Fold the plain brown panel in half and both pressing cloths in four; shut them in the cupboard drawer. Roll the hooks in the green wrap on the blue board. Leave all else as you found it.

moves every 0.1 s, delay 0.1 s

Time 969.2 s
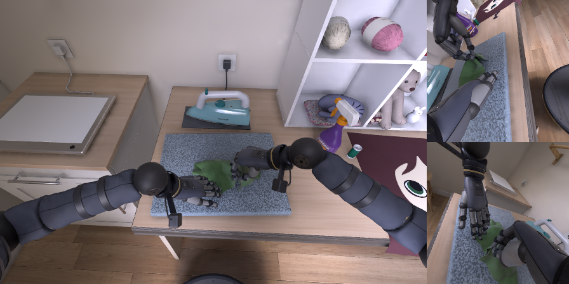C550 R519632326483598499417486553000t516544622i523556625m505555625r490543556l478541551e608601265 L480648308485598492413483454030t555396574i527357597m505346601r482355597l460377585e391598274 E500550

L493500497
L493500497m500501501
L494500498
L496500499
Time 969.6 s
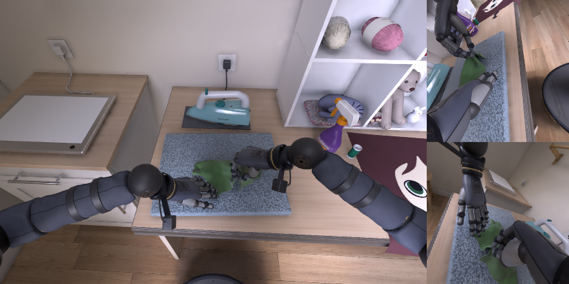C550 R519632326483598499417486553000t516544622i523556625m505555625r490543556l478541551e608601265 L477648307485598492413483454029t555396574i527357597m505346602r482355597l460377585e389597272 E500550

hold
hold
hold
R499502499500496499500 L498500499
R499505497501492498500 L495500498
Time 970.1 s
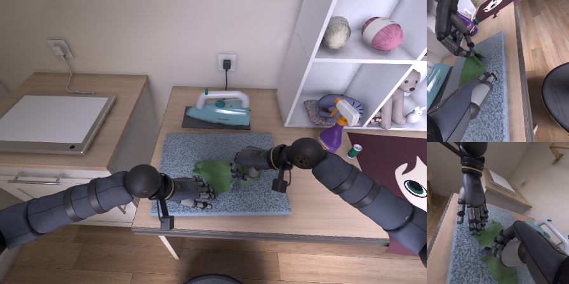C550 R519632326483598499417486553000t516544622i523556625m505555625r490543556l478541551e608601265 L477647307485598492413483454029t555396574i527357597m505347602r482355597l460377585e388597272 E500550

R498505496501490498500 L494500498
R498505496501491498500 L494500498
R498505497501491498500 L495500498m499501501
R498506497500491498500 L495500498
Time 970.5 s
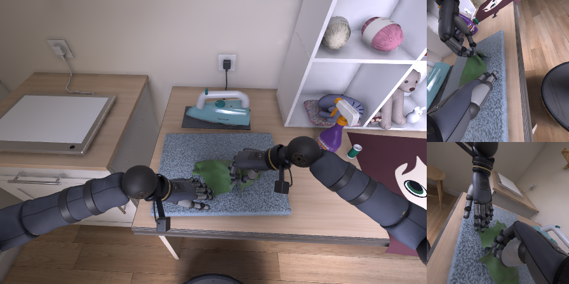C550 R518635325486599498410488542000t516544622i523556625m505555625r490543556l478541551e608600267 L475648306485598492413483454029t555396574i527357597m505346602r482355597l460377585e386596270 E500550

R498505497500491498500 L494500499
R498505498501491498500 L494500499
R498505498502490498500 L494500499
R498506498501491498500 L495500498e495494499
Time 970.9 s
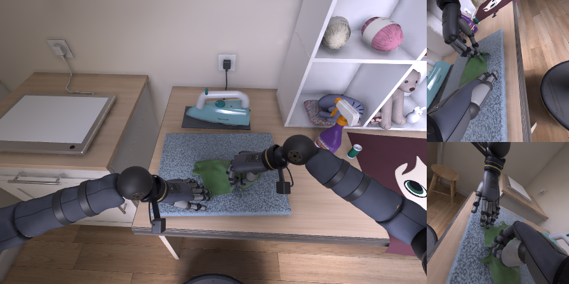C550 R518637323489599497405490530000t516545622i523556625m505555625r490543556l478541551e606600269 L472647306485598492413483454029t555396574i527357597m504347602r482355597l460377585e384595269 E500550

R498506498501491498500 L495500498
R498506498501491498500 L494500499m501500500
R499505498501491498500 L495500498
R498505498501492499500 L495500499
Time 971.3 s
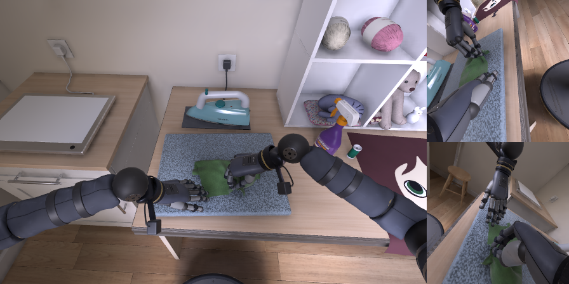C550 R517640323493600498402493516000t516545622i523556625m505555625r490543556l478541551e604600272 L470648305485598492413483454029t555396574i527357597m504347602r482355597l460377585e382593268 E500550

R498505499502492499500 L495500499
R499505499502492498500 L495500499
R499504499501493498500 L496500499
R499504499501493499500 L496500499
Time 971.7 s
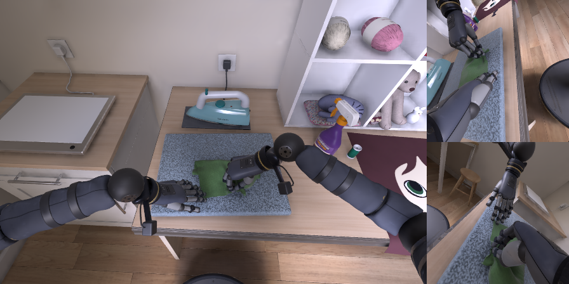C550 R516642322495600499400495504000t516545622i523556625m505555625r490543556l478541551e603600274 L468648304485598492413483454029t555396574i527357597m505346602r482355597l460377585e381592267 E500550

R499503499 L497500499
hold
hold
hold
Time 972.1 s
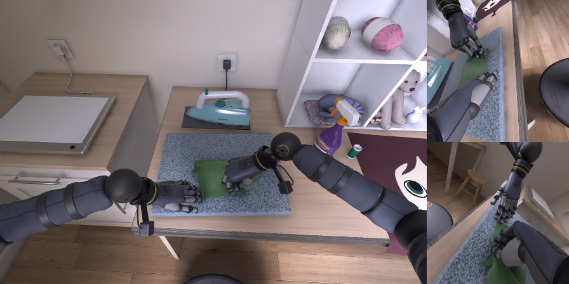C550 R516643322496600500400496497000t516545622i523556625m505555625r490543556l478541551e602600275 L467648304485598492413483454029t555396574i527357597m505346602r482355597l460377585e380591266 E500550

R500501499500500499500t502516492i498489495m501490495
Rt501506498i499495498m501496498r500498503l500499501
R500501498t499494501i500501500m501502500r500499505l501498505
R501501499t499489502i501504500m501505500r500498506l501498508
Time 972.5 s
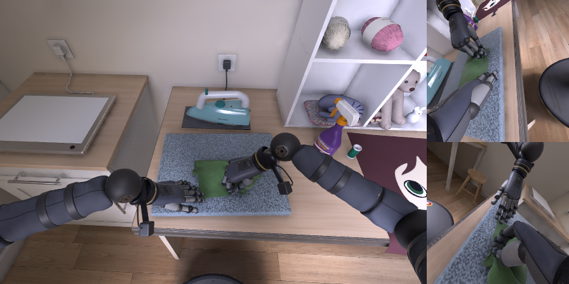C550 R516643322497600500400497497000t516544622i523556625m506555625r490542558l478541552e602600275 L467648304485598492413483454029t555396574i527357597m505346602r482355597l460377585e380591266 E500550

Rt499486502i501507500m501508500
R501498500t499491501i501505500m500505500r500500502
R501497500t500493500i500506500m500506500r500500502
R502496500r500500502l500500501
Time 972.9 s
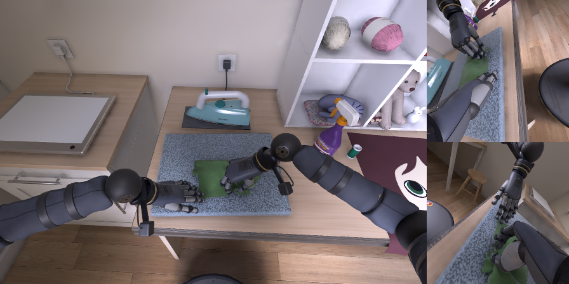C550 R516643321497600500400497497016t515531624i524562625m506562625r490541563l479539559e602600275 L467648304485598492413483454029t555396574i527357597m505346602r482355597l460377585e380591266 E500550

R504491499500504498500t500495500i500506500m500506500r500500502
R506486498500508497500i500504500r500500502
R507483498500509496500t500494500i500505500m500505500 L500500500
R509484497500509495500i500504500
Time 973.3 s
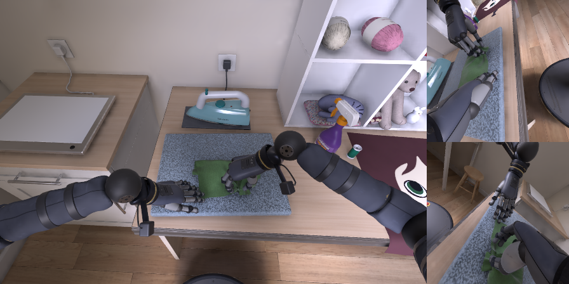C550 R518639321500600500400500505027t515526624i524568625m506568625r490541566l479539560e604599274 L467648304485598492413483454029t555396574i527357597m505346602r482355597l460377585e380591266 E500550

R516490493499510495500t500495500i500505500m500505500
R523497489499511496500t500496500i500504500
R527500487499511496500t500495500i500505500m500505500
R527500487499511497500 Lm499500501
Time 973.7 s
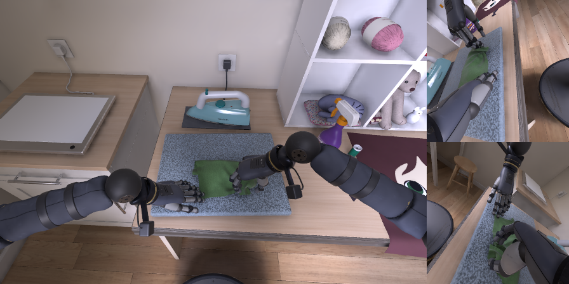C550 R526635317506600499402506520038t515520624i524574625m506574625r490541566l479539560e610595271 L467648304485599492413483454029t555396574i527357597m505346602r482355597l460377585e380591266 E500550

R527500487499511497500t500495500i500505500m500505500
R527501487498511496500
R527501487498511496500t500495500i500505500m500505500 Lm500499499
R527500487499511496500 Lm500499498
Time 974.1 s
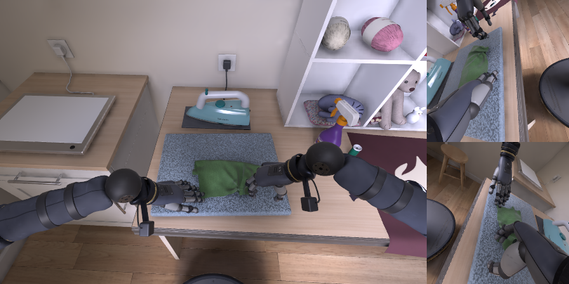C550 R538636312511599495407512535049t515515624i524579625m506579625r490541566l479539560e619590262 L467648304485599492413483454030t555396574i527357597m504346602r482355597l460377585e380591266 E500550

R527500487499511496500t500495500i500505500m500505500
R525500488499510497500i500503500
R516500493499507498500
hold
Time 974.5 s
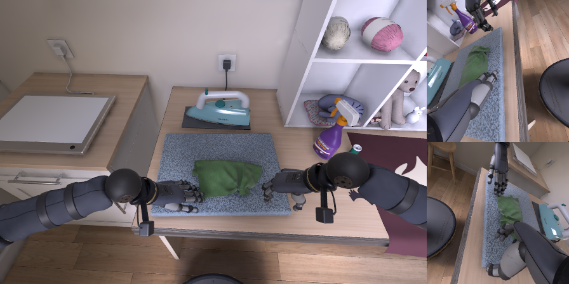C550 R549635306515599492414517549059t514510624i524584625m506584625r490541566l479539560e626583253 L467648304485599492413483454029t555396574i527357597m504347603r482355597l460377585e380591266 E500550

hold
Lm500498497
Lm500498496
Lm500498496
Rt505502501i500504500m500501501 Lm500498494
